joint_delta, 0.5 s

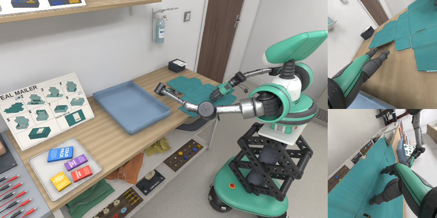R joints 76 56 -80 129 53 -45 -19, 458 -37 802, 49 0 -87, 2 100 2, 91, tips 22 -7 125, 24 92 128, 4 106 126, -13 107 122, -28 104 102. L joints 74 31 -35 42 87 -76 -69, 687 275 799, 6 -14 -99, -47 87 -15, 48, tips 69 -88 87, 34 -145 95, 5 -157 98, -23 -147 95, -49 -122 85. Torso joints 166. Base. Camera -105 1180 1643, 53 -59 -61, -72 -70 5

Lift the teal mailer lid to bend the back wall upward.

R468503488511450508521505t494495499i497518495m500499500 L506450494431487536463501t500501500i500499499m500500500r499499498l499498497 B500500500
